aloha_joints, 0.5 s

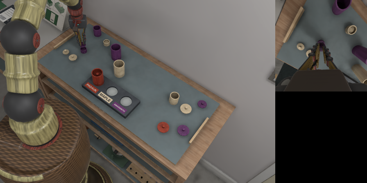R joints -10 36 32 72 0 40 -8, 678 114 105, 0 0 -100, 31 -95 0, 11. Torso joints 420. Base. Camera -311 -482 1232, 55 13 -83, 28 -96 3
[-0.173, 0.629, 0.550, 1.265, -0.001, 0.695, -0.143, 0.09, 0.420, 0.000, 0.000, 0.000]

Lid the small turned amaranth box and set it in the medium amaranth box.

[-0.173, 0.664, 0.565, 1.251, -0.003, 0.654, -0.141, 0.00, 0.420, 0.000, 0.000, 0.000]
